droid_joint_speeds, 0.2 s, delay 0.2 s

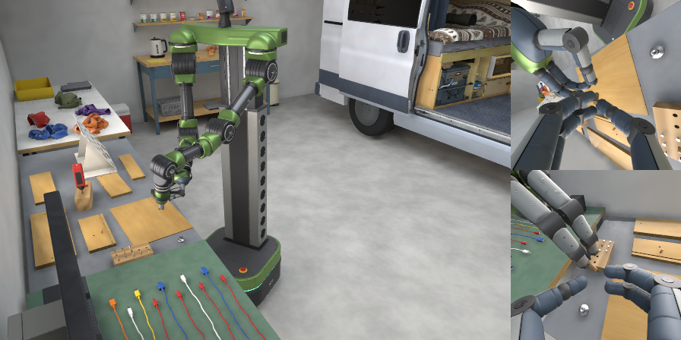R joints -33 7 96 6 -36 107, 639 56 196, 84 -11 -53, -15 -99 -3, 20, tips 0 -19 129, 12 18 130, -12 18 130. L joints -5 53 38 12 -91 -139, 671 66 214, -53 -53 -66, 61 30 -73, 0, tips 0 9 145, 12 -9 147, -12 -5 145. Torso joints 661. Base. Camera 1778 1104 1045, -79 -43 -43, -47 88 -1

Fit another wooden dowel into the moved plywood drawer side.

[-0.15, -0.13, 0.31, -0.22, -0.18, 0.23, 0.84, 0.000, 0.000, 0.000, 0.000, 0.000, 0.000, 0.000, 0.000, 0.000, 0.00, 0.02, -0.03, 0.00, 0.01, -0.01, 1.00, 0.000, 0.000, 0.000, 0.000, 0.000, 0.000, 0.000, 0.000, 0.000, 0.000, 0.000, 0.000, 0.00]
